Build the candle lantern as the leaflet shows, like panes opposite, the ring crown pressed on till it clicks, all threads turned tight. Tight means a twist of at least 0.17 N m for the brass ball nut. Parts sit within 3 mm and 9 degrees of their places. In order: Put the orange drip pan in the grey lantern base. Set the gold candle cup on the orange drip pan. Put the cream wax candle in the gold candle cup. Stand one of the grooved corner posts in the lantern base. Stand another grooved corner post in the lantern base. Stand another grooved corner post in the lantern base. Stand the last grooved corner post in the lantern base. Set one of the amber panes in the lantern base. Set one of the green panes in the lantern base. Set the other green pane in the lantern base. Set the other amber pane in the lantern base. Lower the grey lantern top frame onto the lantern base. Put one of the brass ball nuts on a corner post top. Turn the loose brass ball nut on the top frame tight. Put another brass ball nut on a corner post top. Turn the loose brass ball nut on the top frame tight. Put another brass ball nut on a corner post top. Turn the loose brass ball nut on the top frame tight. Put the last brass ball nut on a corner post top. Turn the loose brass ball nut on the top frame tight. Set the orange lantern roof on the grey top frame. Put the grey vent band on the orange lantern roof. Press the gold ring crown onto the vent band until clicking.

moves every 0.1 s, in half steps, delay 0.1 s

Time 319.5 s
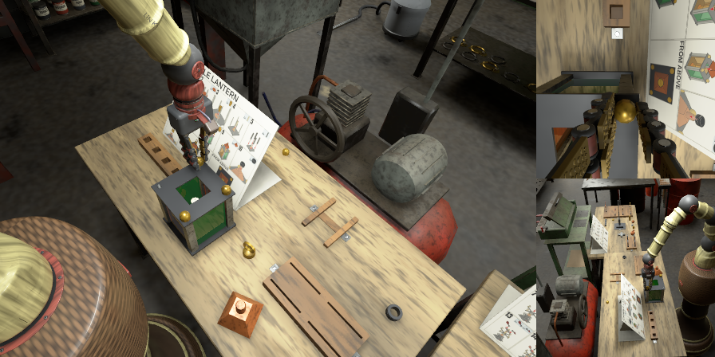C552 R463664393501600499583500556023e429510341

R499498497502612501500
R499498497500612500500
R499498497500610500500
R499498497500610500500
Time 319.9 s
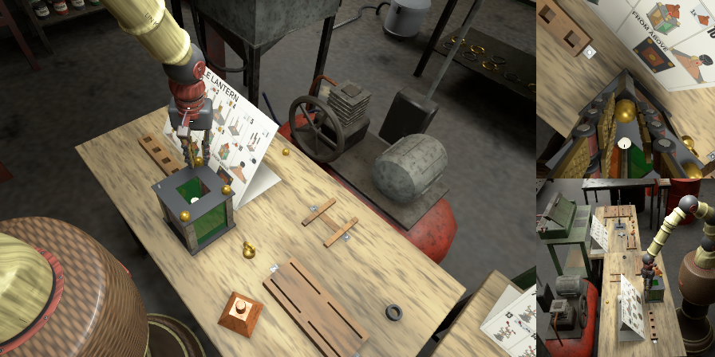C552 R463664393500600498598500482023e430510341

R499498497500610500500
R499498497500612500500
R499498497500612500500
R499498497500610500500
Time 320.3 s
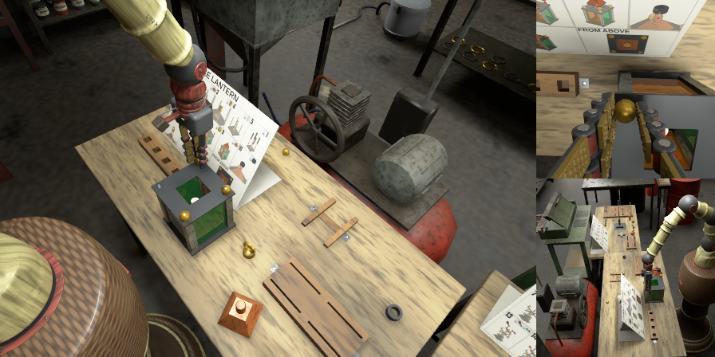C552 R463664393499600499557500418023e430510341

R499498497498610499500
R498498499498612499500
R499498497500610500500
R499498497500598500500
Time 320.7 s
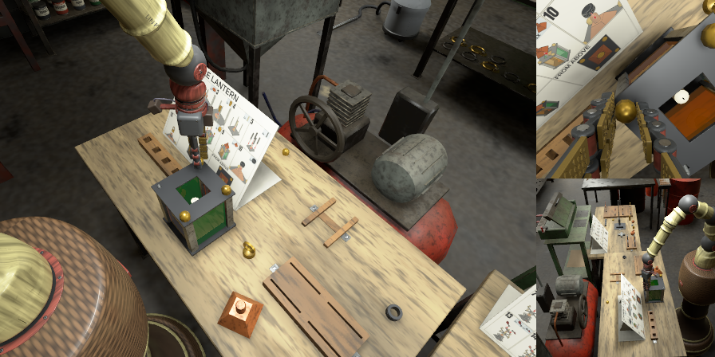C552 R462664393499600500485500401023e430510341

R501498498500584500500
R501496498500564500500
R499496497500548500500
R499496497500532500500
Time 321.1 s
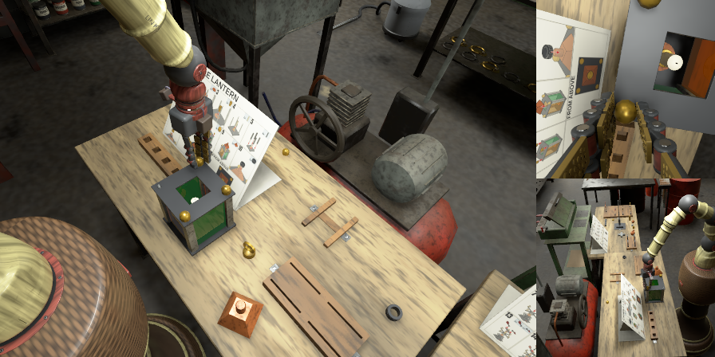C552 R463664393499600501437500423023e430510341

R499496497500522500500
hold
hold
hold
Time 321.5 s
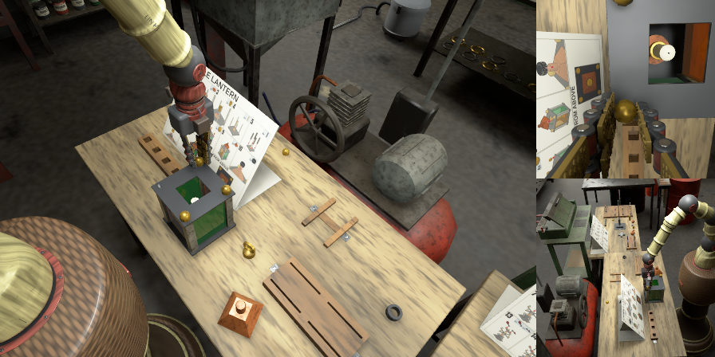C552 R462664393499600500427500431023e430510341

R501496498500536500500
R501496498501572498500
R501496498501592498500
R501496498501592498500
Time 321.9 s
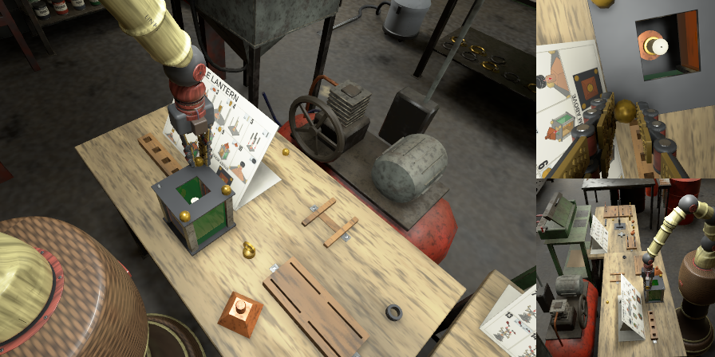C552 R462664393500600501410500457023e430510341

R499496497500584500500
R501496498500574500500
R501498498500558500500
R501498498501544498500
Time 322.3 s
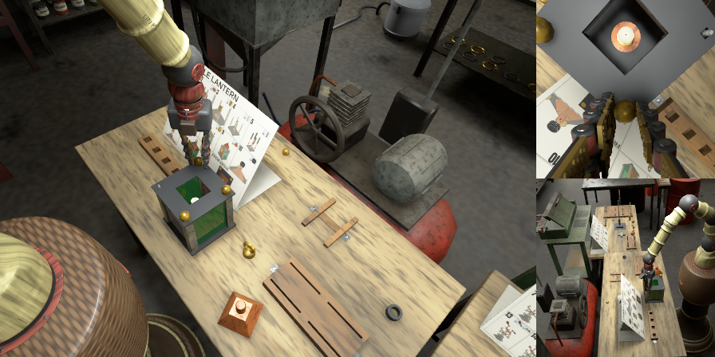C552 R462664393500600501401500511023e430510341

R500498496501528498500
R500498496500518500500
hold
hold
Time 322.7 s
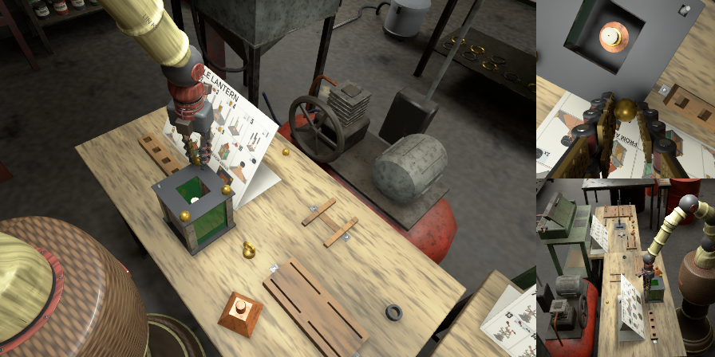C552 R463664393500600501404500529023e430510341

hold
R500498496500500500512
hold
hold
hold
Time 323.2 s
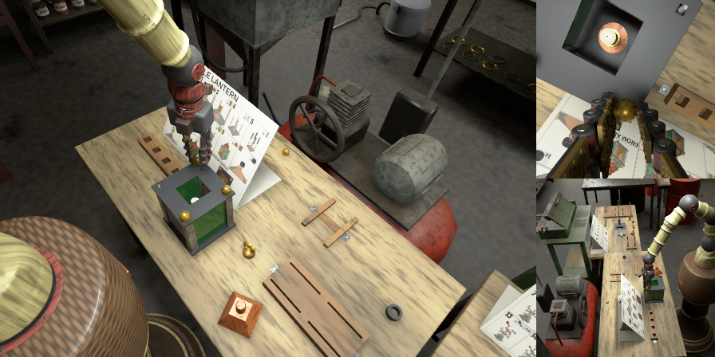C552 R462665393500600501404500529027e430510341

R499496497
hold
hold
hold
R501474498
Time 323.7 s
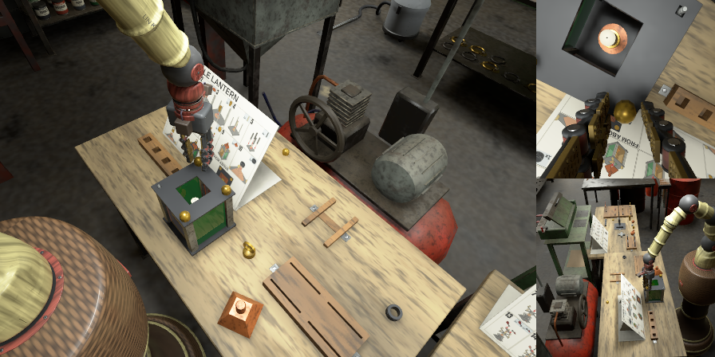C552 R462664393500600501404500529035e430510341

R504448502500498500505
R513424518500488500500
R522418535500472500500
R535420557500452500500
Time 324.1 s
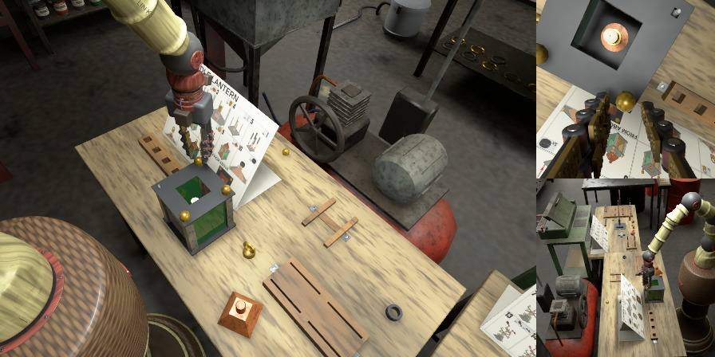C552 R464654395501600501403500524035e427505336

R542430573500436500500
R545440577499422502500
R544448574501416503500
R541462568502414501500
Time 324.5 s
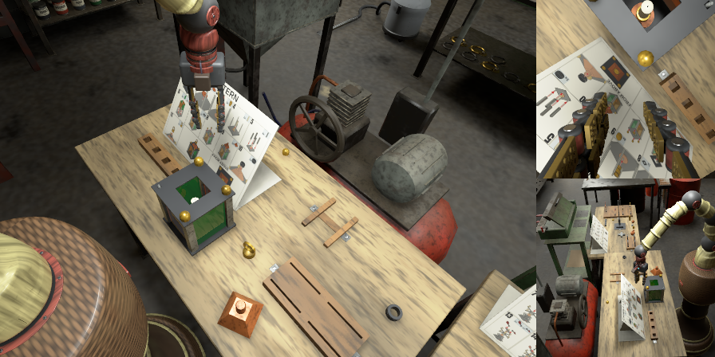C552 R472641410500600500403500477040e429505341

R539476562503414499500
R537488561501412498500
R537492561501412498500
R536494560500412500500
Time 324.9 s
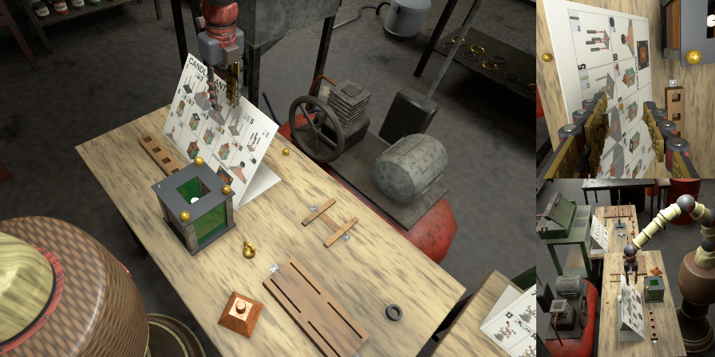C552 R480637423500600500433500425040e434511349

R536492560502414501500
R538492559502414501500
R539492562503414499500
R540492565503412499500
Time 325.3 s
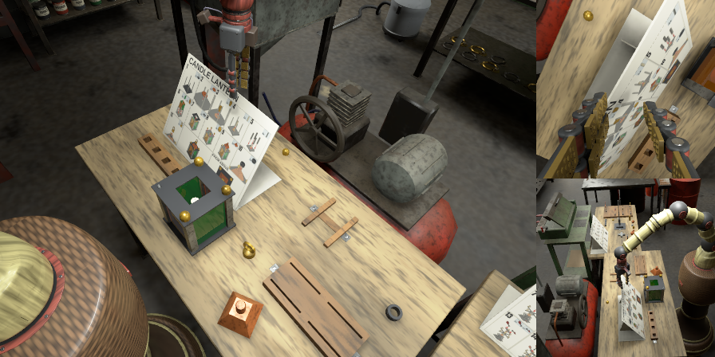C552 R487636436499600499488499401040e439519358

R540492569503414499500
R544492574503416499500
R546492575503422499500
R540492565503440499500
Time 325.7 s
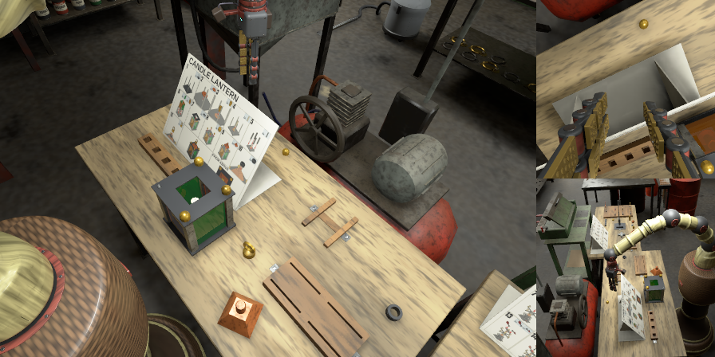C552 R496635452500600499546500411040e445531368

R529494547503462499500
R515494522501482498500
hold
hold
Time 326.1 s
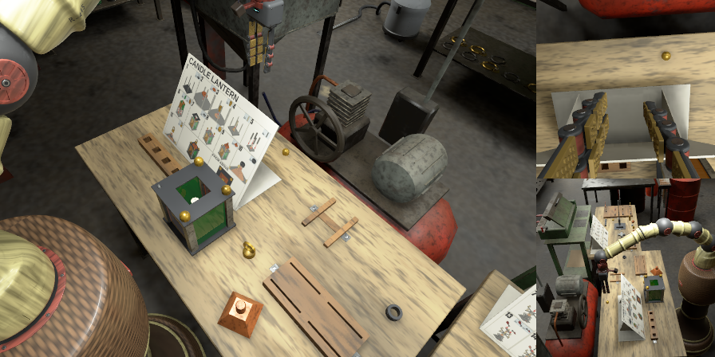C552 R501634461500600499566499425040e448537373

R498496495
R499498497502500501500
hold
R502498496
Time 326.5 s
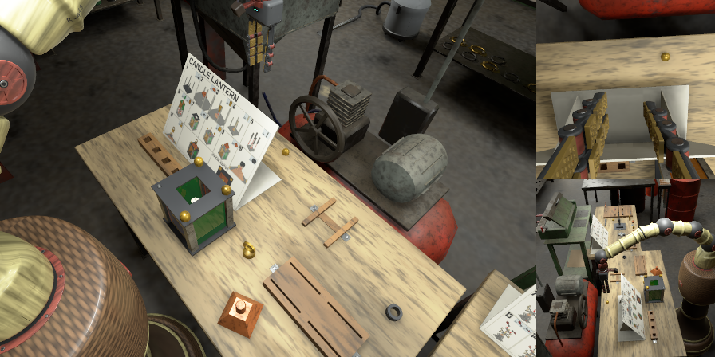C552 R501634460500600500566500425040e448537372

hold
hold
hold
R499496493
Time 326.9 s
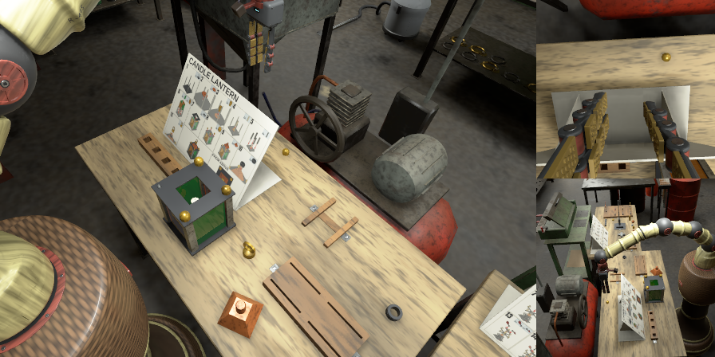C552 R501634460500600500566500425040e448537372

hold
hold
hold
R507516490500492500500
R517540484500480500500
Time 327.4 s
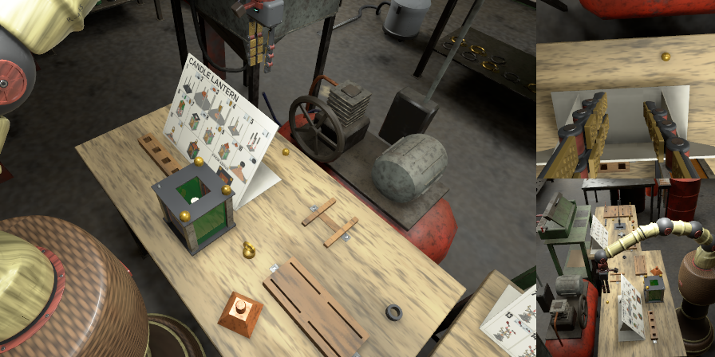C552 R501634460500600500566500425040e448537372

R530572478500464500500
R539588473500448500500
R541598470500434500500
R541596470503426499500
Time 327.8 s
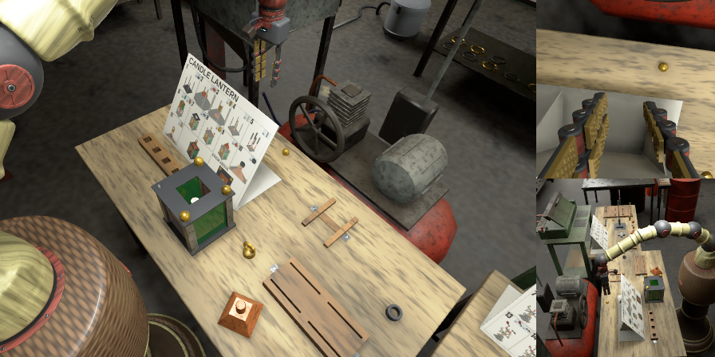C552 R508650456500600499585500447040e454545373

R539596469503422499500
R539596469503420499500
R541598470500420500500
R541598470501424498500
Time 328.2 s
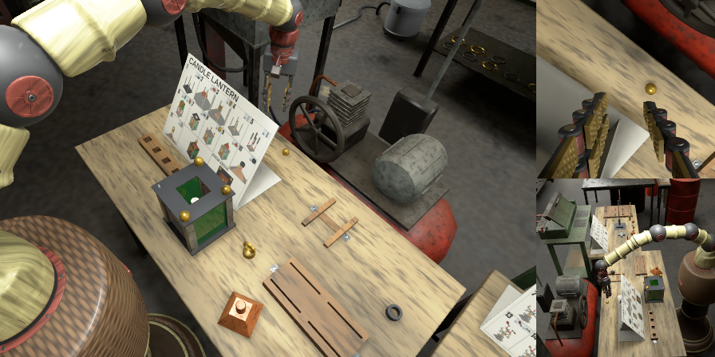C552 R516670451499600500600501499040e460557374

R543596471501432498500
R538590473503442499500
R530572478503458499500
R521550482503474499500
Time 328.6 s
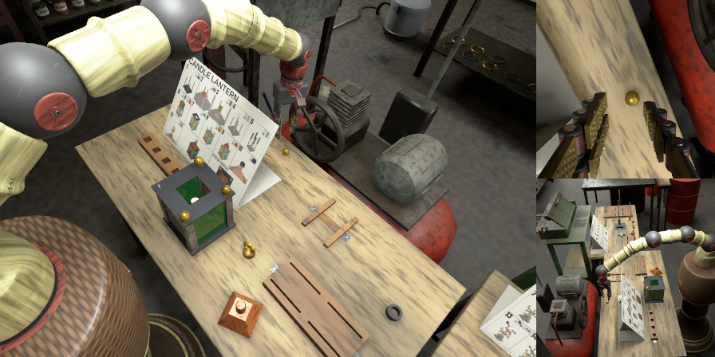C552 R524690445499600500590501543040e466570374

R512522491501488498500
hold
hold
hold
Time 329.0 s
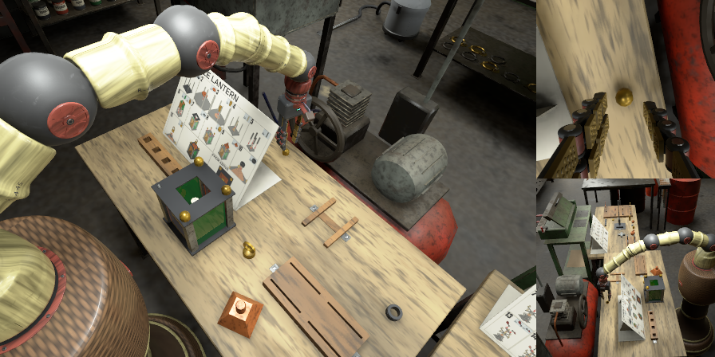C552 R527695444500600500586500550040e467573374

hold
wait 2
R498496499
hold
hold
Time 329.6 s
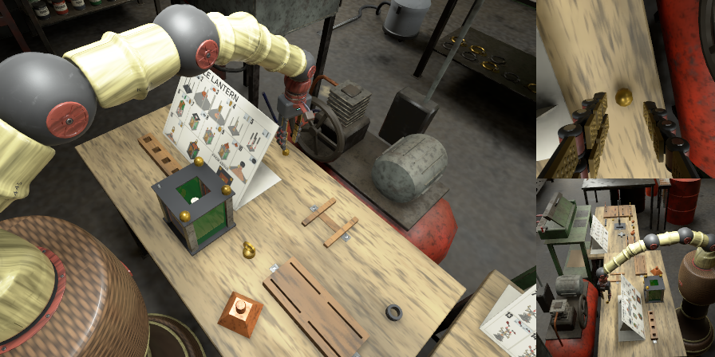C552 R527695444500600500587500550040e467573374

hold
R498514495500492500500
R497530494500486500500
R497546494500486500500
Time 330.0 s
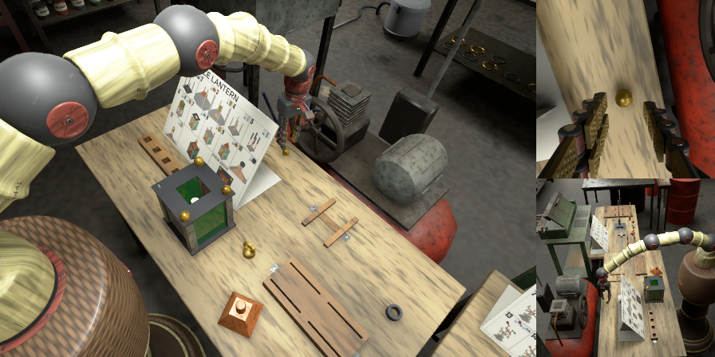C552 R526697444500600500585500553040e468575374

R497546496
R499538497500496500500
R499526497
R499510497
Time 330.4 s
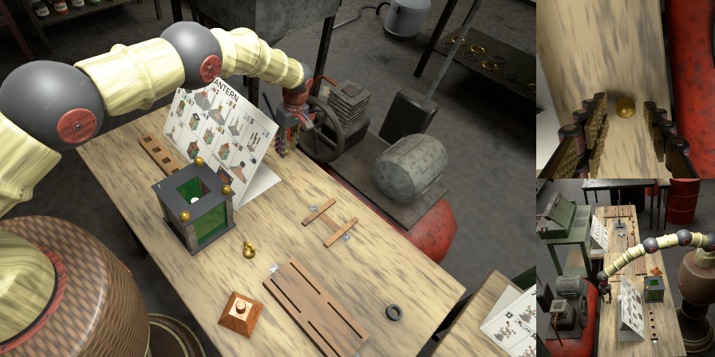C552 R526706444500600499582501557040e468582375

hold
hold
R499496497503500499479
hold
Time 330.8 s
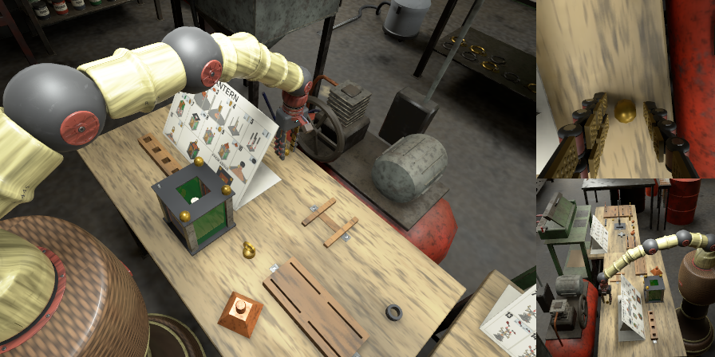C552 R526708444500600499582500558040e468582375

R500498496500500500500
hold
hold
hold
